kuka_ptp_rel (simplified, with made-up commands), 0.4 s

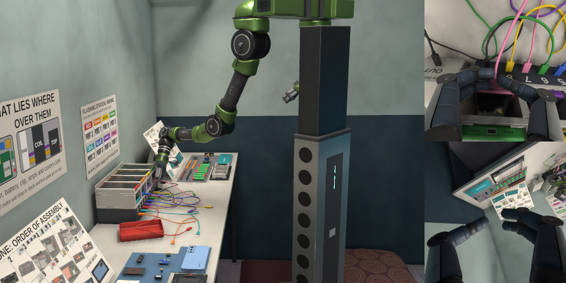R joints 56 3 131 27 -95 -136, 419 -455 392, 57 46 -68, -40 88 26, 19, tips 0 -19 130, 12 17 131, -12 18 130. L joints 5 21 61 -39 -97 -50, 570 347 78, 16 14 -98, -65 76 0, 4, tips 0 11 128, 12 -9 130, -12 -12 130. Torso joints 776. Base. Camera -1059 1514 735, 71 -67 -23, -69 -72 -3

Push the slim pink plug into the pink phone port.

R: PTP_REL {A1 -0.29, A2 0.03, A3 -0.03, A4 -0.25, A5 0.06, A6 0.14}
R: GRIP(19.2)
L: PTP_REL {A1 0.46, A2 1.59, A3 -2.73, A4 -0.04, A5 0.97, A6 0.12}
L: GRIP(0.0)
SET_base({forward -0.2, left -0.3, turn_left -0.01})
